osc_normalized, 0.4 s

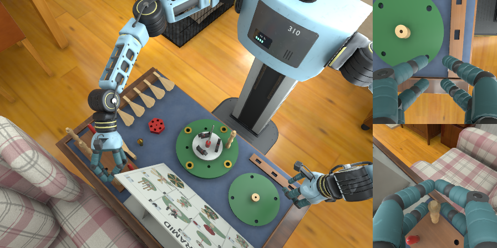R 735 -109 154, 58 58 -57, 71 -71 0, 0, tips 19 -7 130, 19 7 130, -19 14 131, -19 -16 131. L 378 324 114, 5 -24 -97, -100 0 -5, 17, tips 19 17 131, 19 -17 131, -19 -16 131, -19 16 131. Base. Camera 727 169 884, -34 -28 -90, -68 73 3

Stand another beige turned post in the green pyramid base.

[-0.020, -0.012, 0.118, 0.000, 0.001, 0.006, 1.00, 0.000, 0.000, 0.000, 0.000, 0.000, 0.000, 0.000, 0.000, 0.000, 0.000, 0.000, 0.000, 0.000, 0.000, 0.000, 0.000, 0.000, 0.000, 0.69, 0.000, 0.000, 0.000, 0.000, 0.000, 0.000, 0.000, 0.000, 0.000, 0.000, 0.000, 0.000, 0.000, 0.000, 0.000]
